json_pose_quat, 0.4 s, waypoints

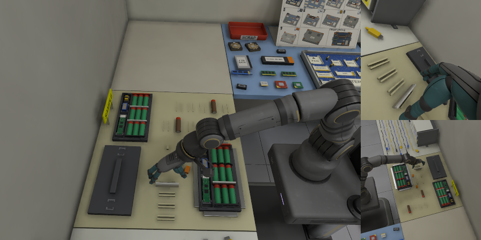R 577 117 858, 0 0 -100, 99 14 0, 81, tips 12 -11 103, 20 89 104, 5 84 106. Base. Camera 566 480 1558, -3 -64 -76, -100 0 4
{"arm": {"position": [0.577, 0.117, 0.858], "rotation": [0.003, 0.654, 0.756, 0.000], "gripper": 0.081, "thumb": [0.012, -0.011, 0.103], "index": [0.020, 0.089, 0.104], "middle": [0.005, 0.084, 0.106]}, "base": [0.000, 0.000, 0.000]}

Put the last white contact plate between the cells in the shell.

{"arm": {"rotation": [-0.001, 0.617, 0.787, -0.002], "gripper": 0.067, "thumb": [0.012, 0.001, 0.104], "index": [0.020, 0.078, 0.105], "middle": [0.005, 0.076, 0.105]}, "base": [0.000, 0.000, 0.001]}
